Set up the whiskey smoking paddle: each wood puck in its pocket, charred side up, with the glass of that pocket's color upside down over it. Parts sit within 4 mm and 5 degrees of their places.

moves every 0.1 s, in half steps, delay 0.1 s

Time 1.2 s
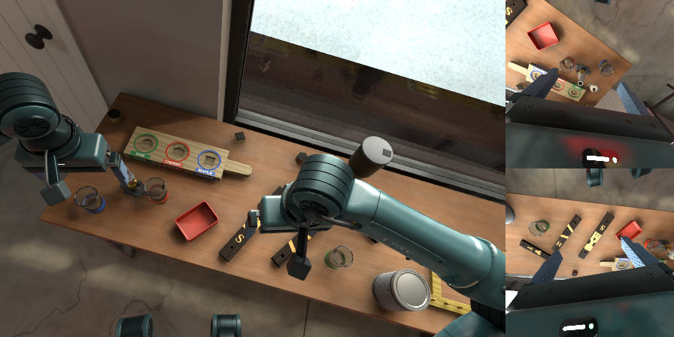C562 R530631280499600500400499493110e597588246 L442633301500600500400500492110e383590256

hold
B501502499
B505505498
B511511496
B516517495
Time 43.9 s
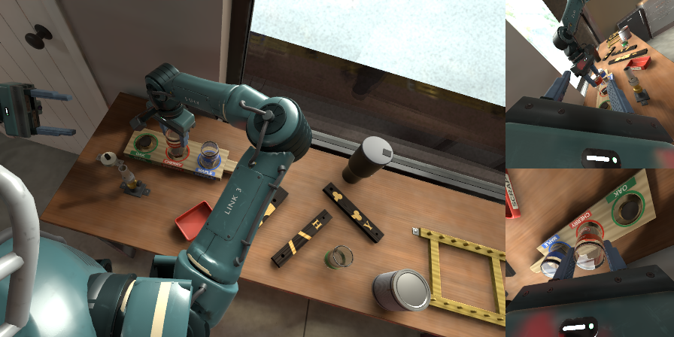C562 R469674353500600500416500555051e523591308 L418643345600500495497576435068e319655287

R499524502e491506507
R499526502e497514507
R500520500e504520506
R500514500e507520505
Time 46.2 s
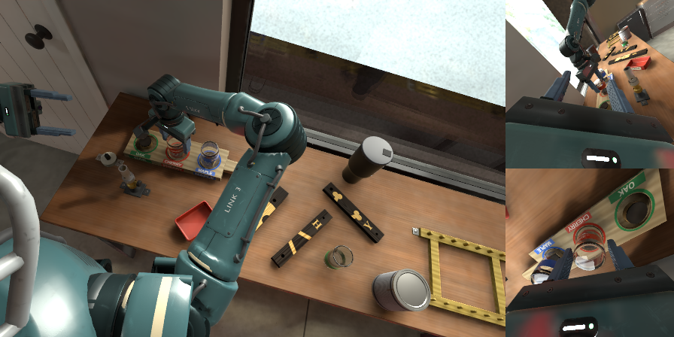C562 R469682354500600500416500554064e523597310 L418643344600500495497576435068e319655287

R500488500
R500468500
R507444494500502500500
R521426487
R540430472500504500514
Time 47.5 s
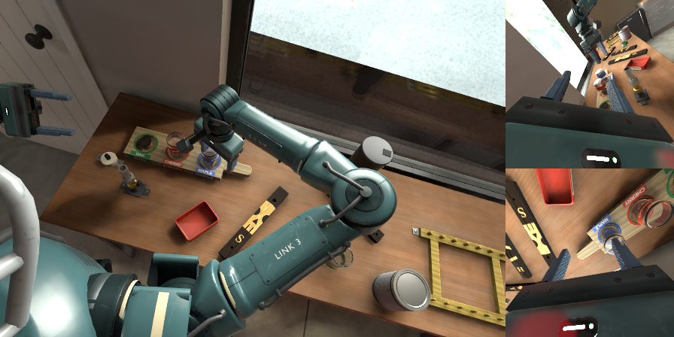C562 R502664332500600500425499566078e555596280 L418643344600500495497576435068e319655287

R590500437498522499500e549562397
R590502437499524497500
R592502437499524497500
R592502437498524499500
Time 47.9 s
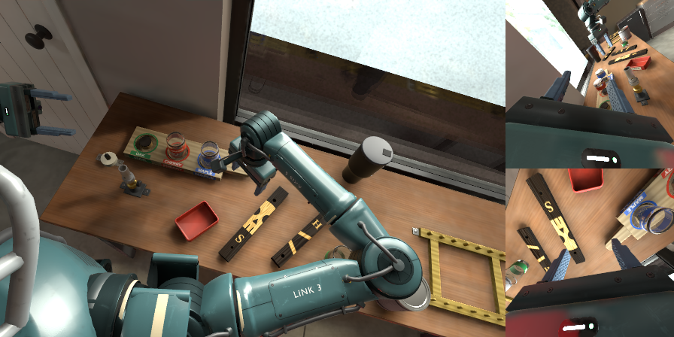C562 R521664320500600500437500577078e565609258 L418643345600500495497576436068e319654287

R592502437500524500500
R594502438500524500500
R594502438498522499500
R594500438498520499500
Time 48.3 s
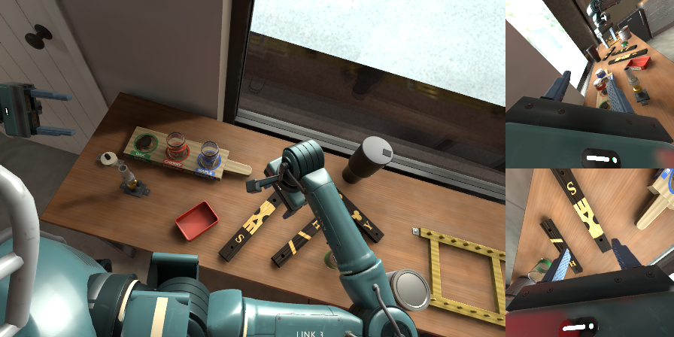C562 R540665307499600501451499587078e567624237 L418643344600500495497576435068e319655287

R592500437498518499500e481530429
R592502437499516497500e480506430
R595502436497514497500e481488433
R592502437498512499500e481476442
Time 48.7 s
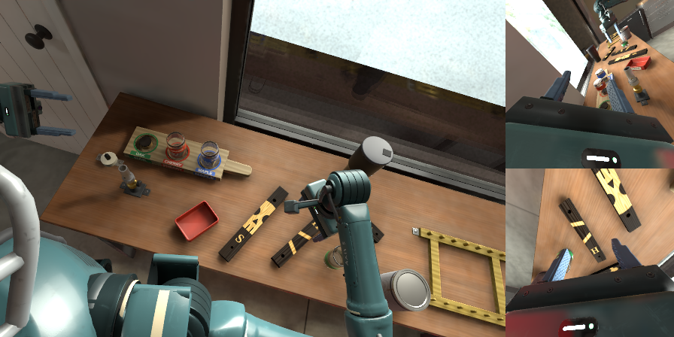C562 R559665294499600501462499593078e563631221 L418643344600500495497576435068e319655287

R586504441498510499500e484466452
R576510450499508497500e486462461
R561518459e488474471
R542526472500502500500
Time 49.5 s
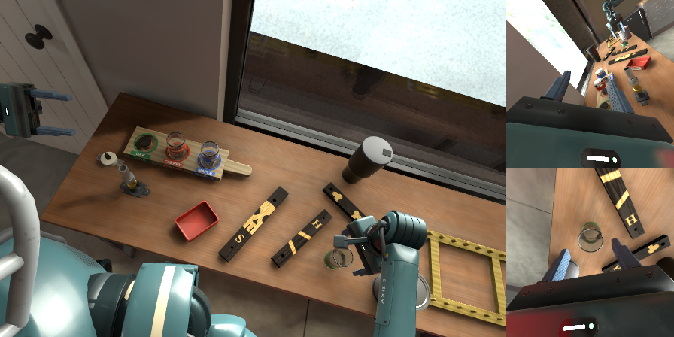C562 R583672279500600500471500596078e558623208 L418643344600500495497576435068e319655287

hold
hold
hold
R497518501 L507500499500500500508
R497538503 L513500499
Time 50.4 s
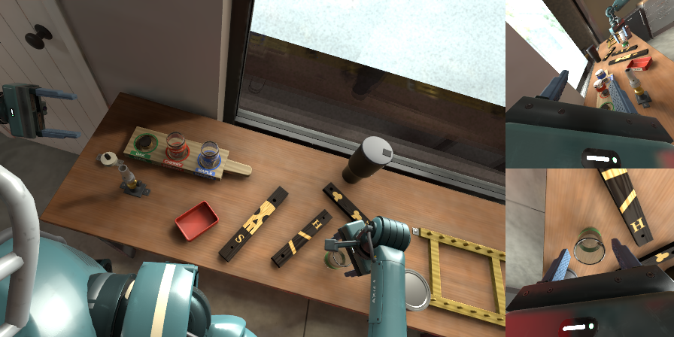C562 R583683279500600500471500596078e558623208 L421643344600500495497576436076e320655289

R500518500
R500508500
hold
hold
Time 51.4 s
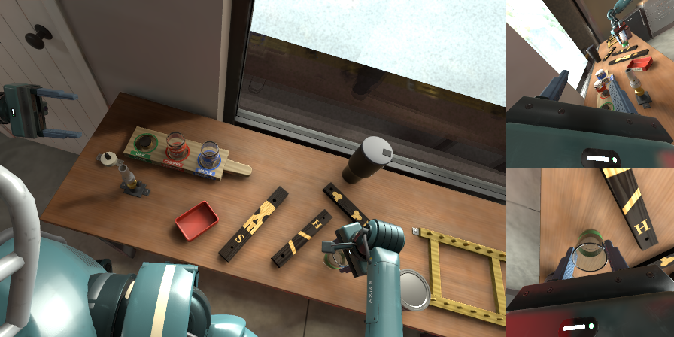C562 R583686279500600500471500596053e558624208 L421643344600500495497576436076e320655289

R472436514501500503500
R444432528501500509500e506504511
R419444541500500515500e512506523
R403460550501500518500e515502530
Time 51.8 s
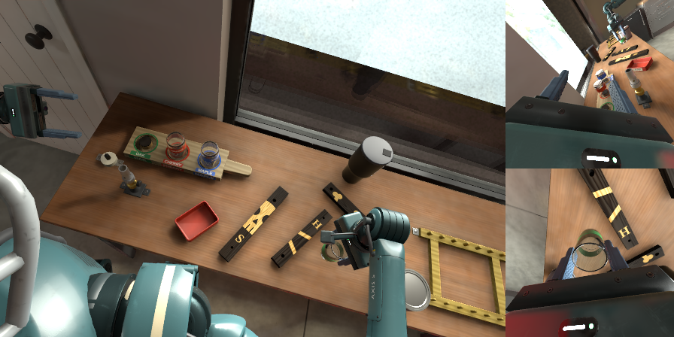C562 R575673283495600501471498596053e559623209 L421643344600500495497576436076e320655289

R393474552501500522500e518498540
R390478553502500527500e518500540
R388482552502500531500
R388480552503500534500
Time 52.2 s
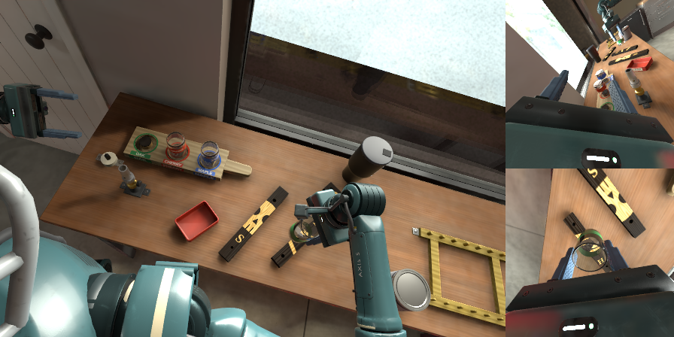C562 R552668293479598501472493596053e562624216 L421643344600500495497576436076e320655289

R391482551503500538500
R392480549502500540500
R397480547503500543500
R402480545503502543500
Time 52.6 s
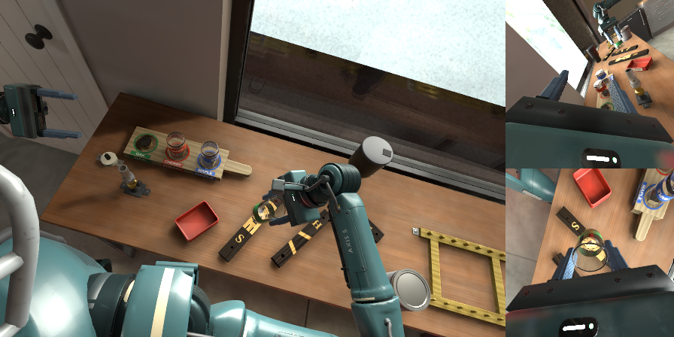C562 R529663303454589502474485595053e565622226 L421643344600500495497576435076e320655289

R408482543503502543500
R410480542502500540500
R412480543504500541500
R414480544503502543500
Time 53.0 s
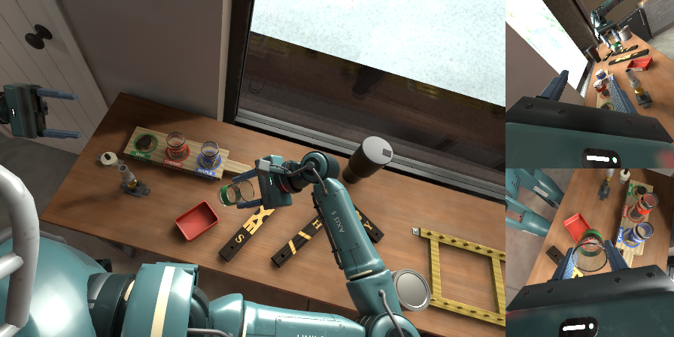C562 R510659311430571502480477595053e567620235 L421643344600500495497576435076e320655289

R414478544503502543500
R411476545503502543500
R406476547504500541500
R403476548502500540500
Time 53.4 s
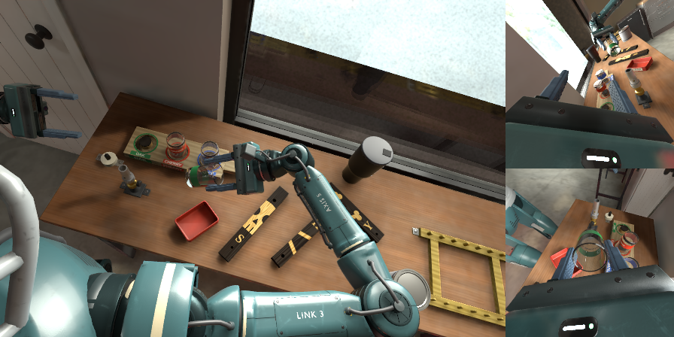C562 R491655320412547504488471595053e567619246 L421643344600500495497576436076e320655289

R398476550502502540500e489500587
R396474554503502538500e482502592
R396476555503502534500e473506597
R396478555503502529500e465520596
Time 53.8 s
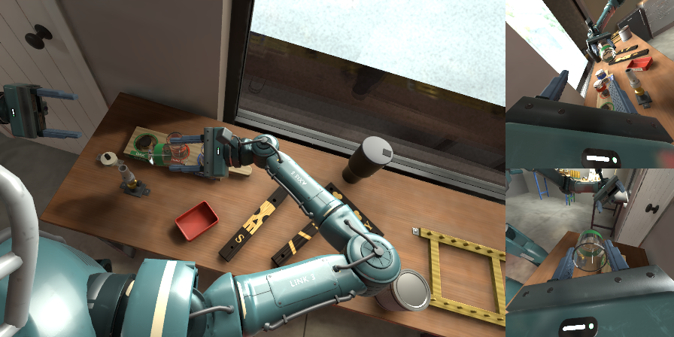C562 R470649330402522503496468595053e565619264 L421643344600500495497576435076e320655289

R399478552502502525500e461524590
R405480549502502520500
R416482544502502516500
R429488535503502512500
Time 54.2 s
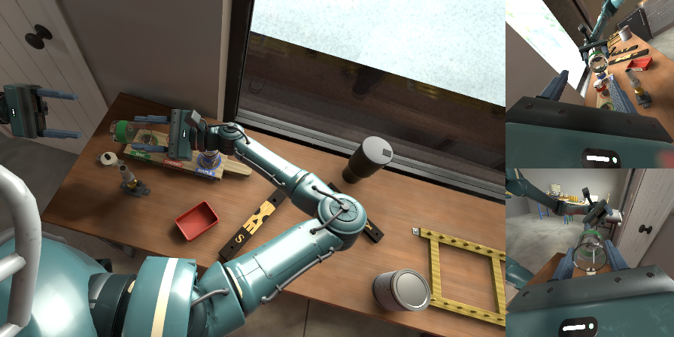C562 R449645339400505504502467594053e557623283 L421643344600500495497576435076e320656289

R447492523503502508500 L500500500
R463496515500502504500
R481498509
hold
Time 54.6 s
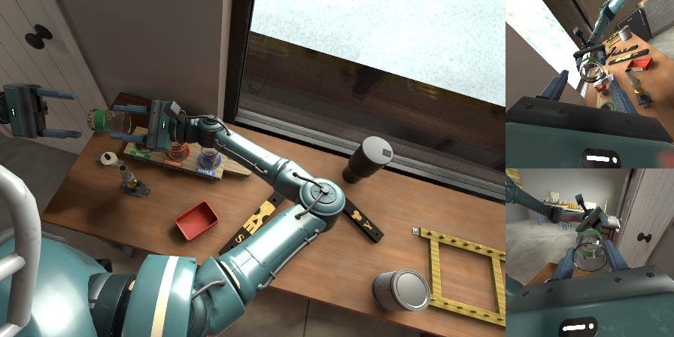C562 R439643343400500504504467594053e550627292 L421643344600500495497576436076e320656289

hold
hold
R500500500
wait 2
L520502500
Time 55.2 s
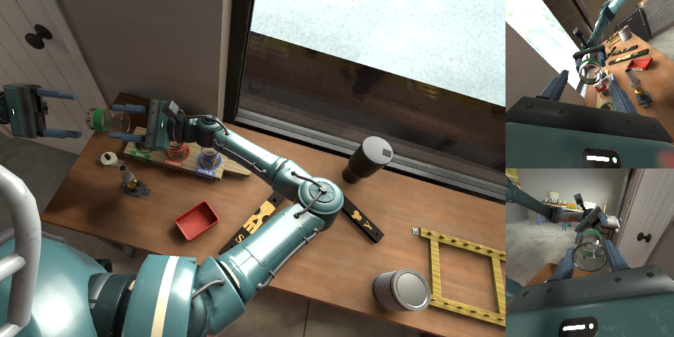C562 R438643344400501504504467594053e549628293 L421643344600500495497576435076e320656289

L540504498
L555504498
L555502498
L546502498
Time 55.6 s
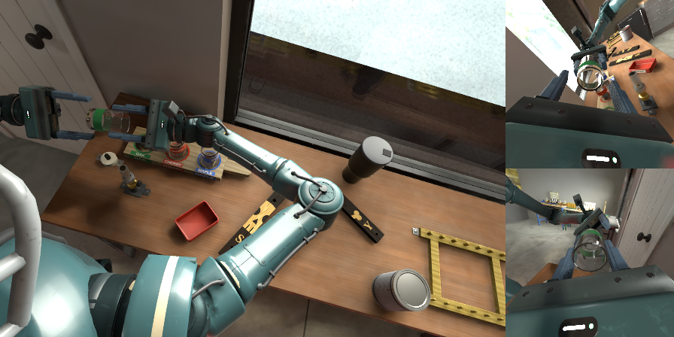C562 R438644344400501504504467594053e549628293 L431644344600500495497576435076e325658293

L533500499e516498513
L516500498e506494507
hold
L500502500
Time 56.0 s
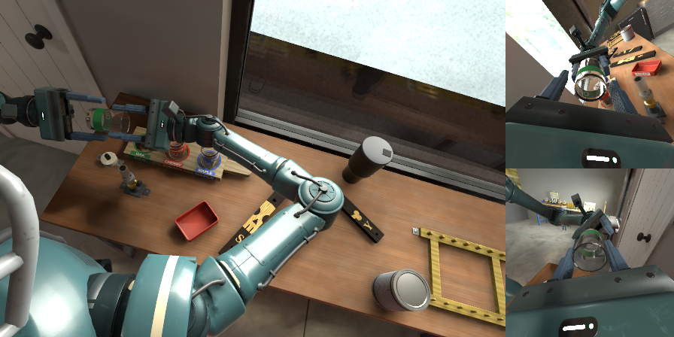C562 R438644344400500504504467594053e549627293 L436644344600500495497576436076e327657295

L500498500500500500472
hold
hold
hold
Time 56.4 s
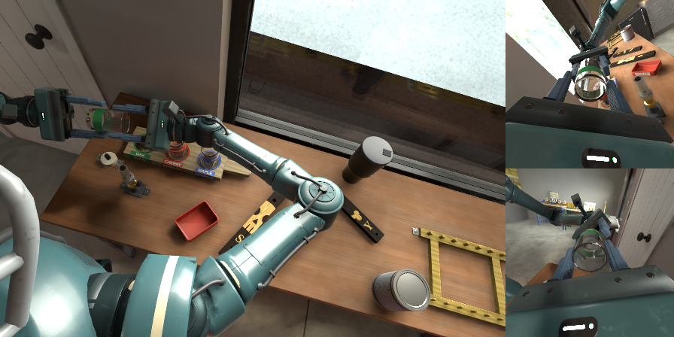C562 R438644344400501504504467594053e549627293 L436644344600500495497576435059e327658295

hold
hold
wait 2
R501500498500500500514
hold
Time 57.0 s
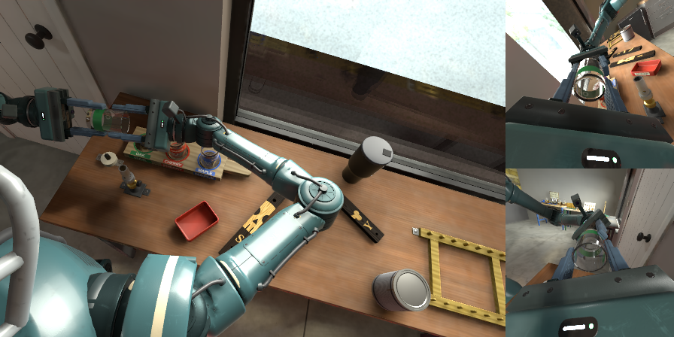C562 R438643344400500505504467594054e549627293 L436644344600500495497576435051e327657295

hold
hold
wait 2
R511500500 L495502502
R529500499 L483506508
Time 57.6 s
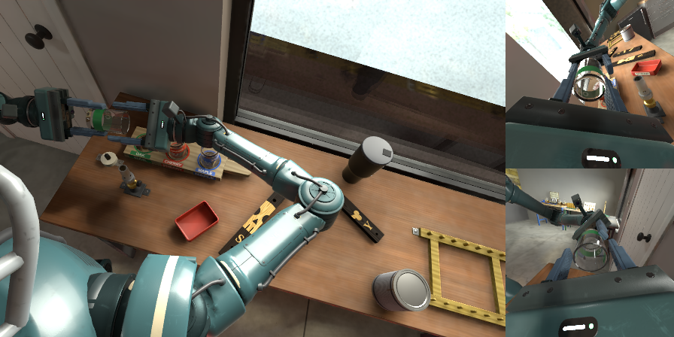C562 R438643343400500504504467594067e549627293 L435644344600501495497576436051e327657295

R554500495 L486514513503500508500
R578500490 L502522516505504519500
R593500486e537486444 L518526514506506531500
R599500482e538482438 L522526514508506536500
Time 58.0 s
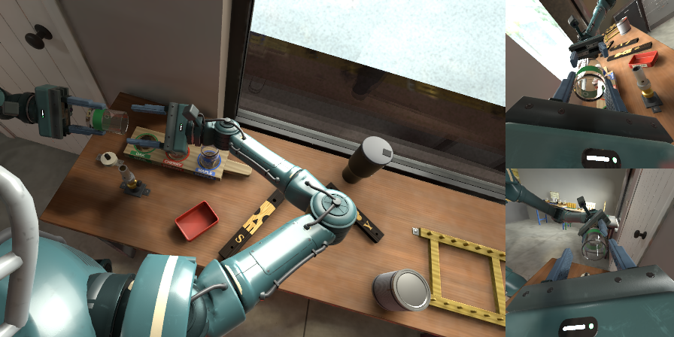C562 R454644342400500505504467594067e556626283 L435649347599513493485577438051e328654299

R592500479 L520522513508506536500
R581500478 L517520512508506536500
R564500482 L513518510508506536500
R549500486 L509518508510506537500
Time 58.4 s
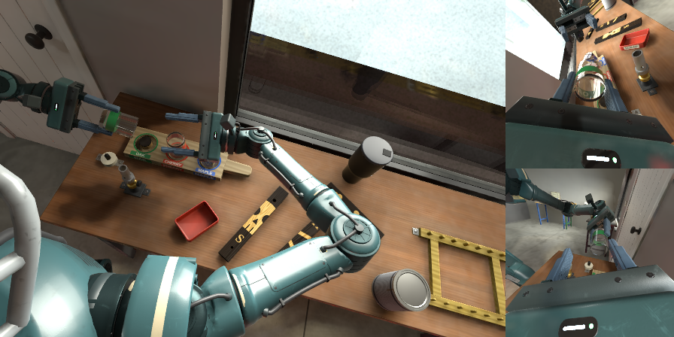C562 R470644339400500505504467594067e561624274 L438653349593536491465574443051e330647305

R532500492 L508518508508506536500
L508516506508508536500
R503500499 L508514508508508536500
L508514508508506536500e533452529
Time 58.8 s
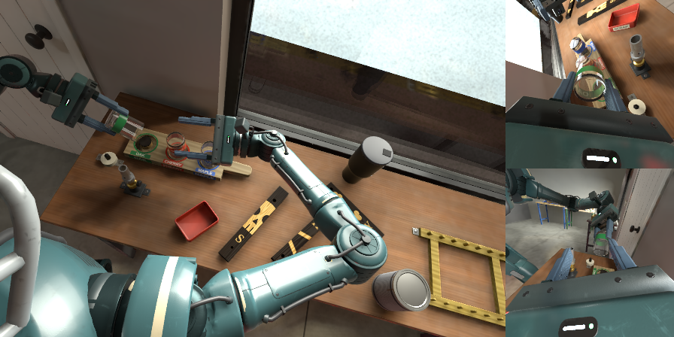C562 R475643337400500505504467594067e563623269 L440657351577563489441564450051e337635314

L506514507508506536500e538450529
L506514507510508537500
L505514509510508537500
L505512509508506536500
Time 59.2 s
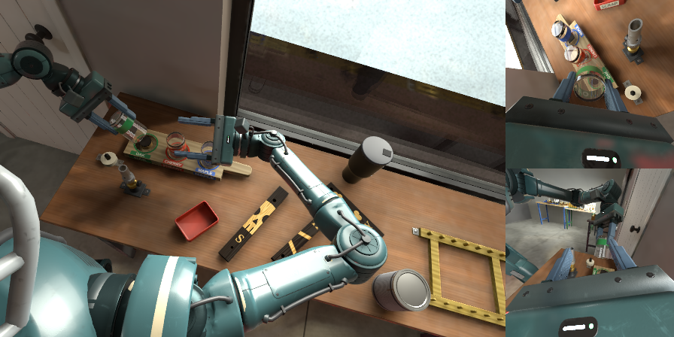C562 R475644337400500505504467594067e563623269 L441660353559580490425550457051e344628319

L505512509508506536500
L507514509508506536500
L507514509508506536500
L507514509508506536500
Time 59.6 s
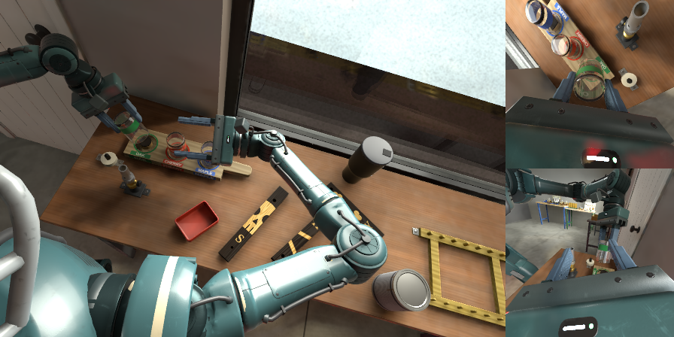C562 R475644337400500505504467594067e563623269 L443663355535593493413530462051e355620324

L510516513510508537500
L513520514510508537500
L513524514508506532500
L514530513505504524500
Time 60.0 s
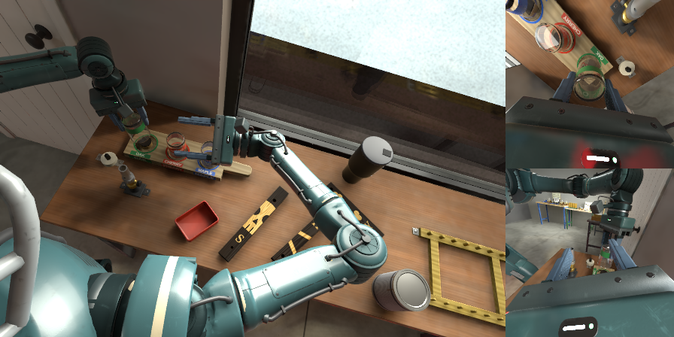C562 R475643337400500505504467594067e563623269 L445667357509600498406508468051e370615326

L509532508504502515500e539500499
L506530502
L502520501
L500512500
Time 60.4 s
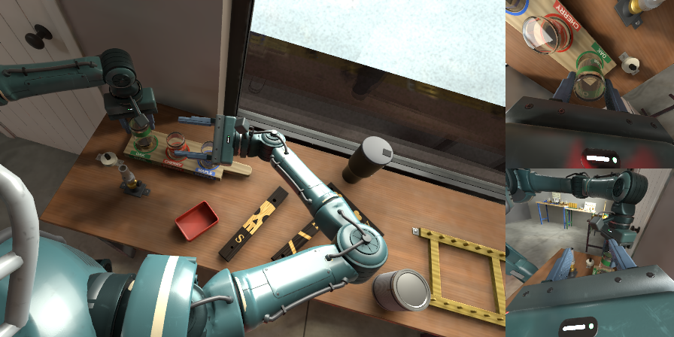C562 R475643337400500505504466594067e563623269 L447674359500600500405500469051e379615326

L500502500
hold
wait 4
L502496501
hold
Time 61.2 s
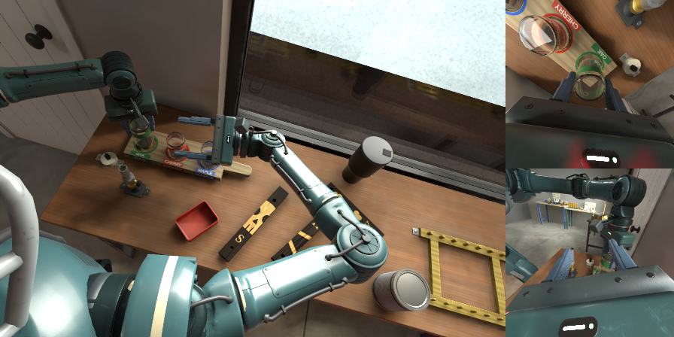C562 R475643337400500505504467594067e563623269 L447675359500600500405500469051e379616326

hold
hold
L500512500
L500524500
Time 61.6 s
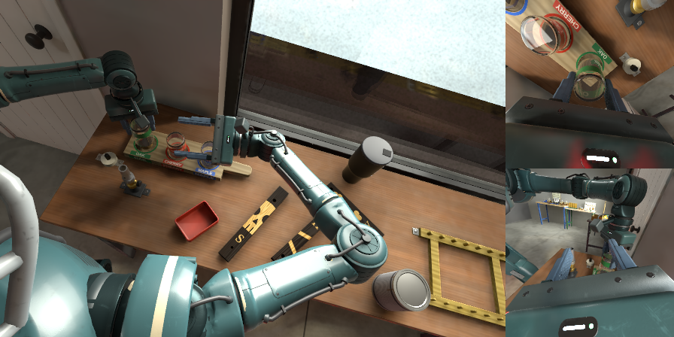C562 R475643337400500505504467594067e563623269 L447675359500600500405500469051e379616326

L500526500
L500518500
L498514499
L500512500
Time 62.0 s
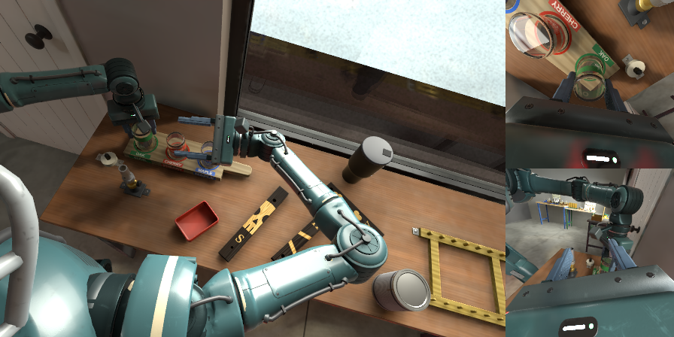C562 R475643337400500505504467594067e563623269 L447679359500600500405500469051e379619326

L500510500
L500508500
hold
hold
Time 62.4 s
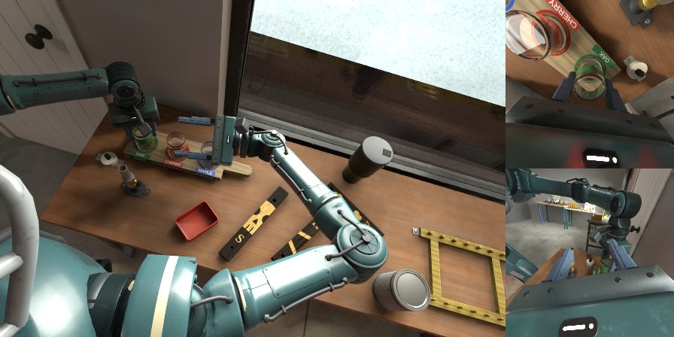C562 R475643337400500505504467594067e563623269 L447682359500600500405500469051e379620326

L500500500
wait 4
L501502498
hold
hold
L500502500497500501512
hold
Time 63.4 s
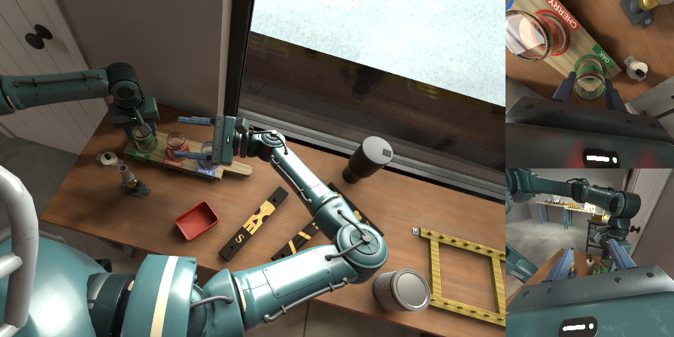C562 R475643337400500505504467594067e563623269 L447682359500600501405500469051e379620326

hold
hold
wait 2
L500488500
L500470500
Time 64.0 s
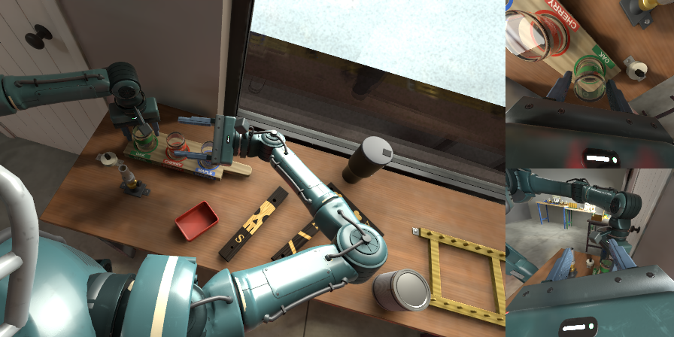C562 R475643337400500505504467594067e563623269 L447682359500600500405500469063e380620326

L500444500
L500422500e496456498
L500414500e497452497
L500418500e500456496
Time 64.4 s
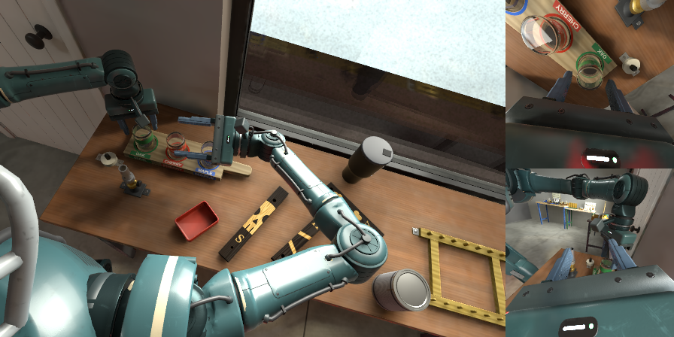C562 R475643337400500505504467594067e563623269 L447672359500600500405500469063e379615326

L500432500e504464495
L502446501
L502466501
L500484500
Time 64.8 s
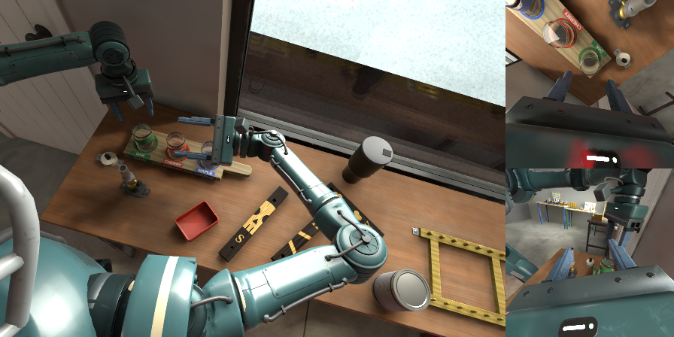C562 R475644337400500505504467594067e563623269 L447657359500600500405500469063e380607325

hold
hold
hold
hold
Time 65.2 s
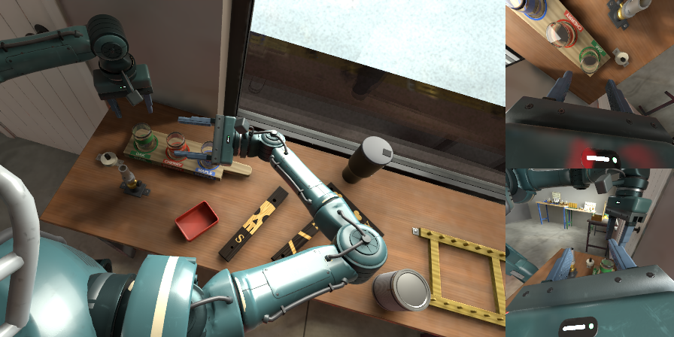C562 R475643337400500505504467594067e563623269 L447655359500600500405500469063e380606325

hold
hold
hold
hold
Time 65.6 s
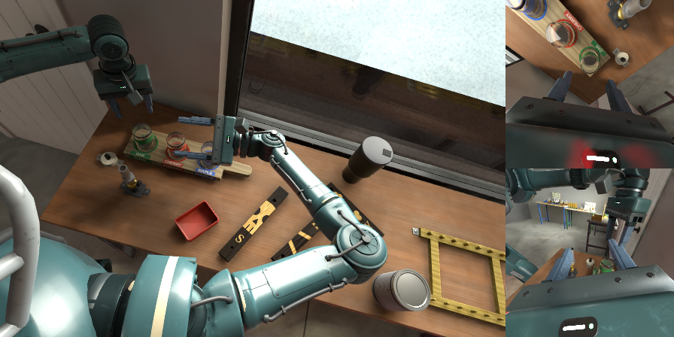C562 R475643337400500505504467594067e563623269 L447655359500600500405500469063e380606325

hold
hold
hold
hold
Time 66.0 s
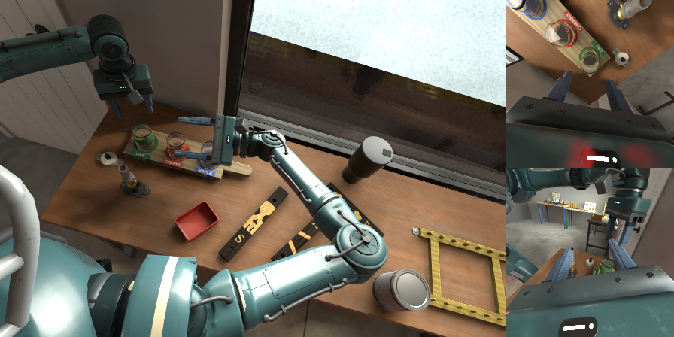C562 R475643337400500505504467594067e563623269 L447655359500600500405500469063e380606325

done
